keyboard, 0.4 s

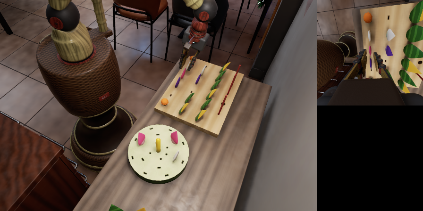R 118 702 760, -14 99 7, 87 16 -47, 23. Base. Camera 1640, -1 80 60, 100 1 0

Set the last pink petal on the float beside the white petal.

> a5 f46 w3 i1
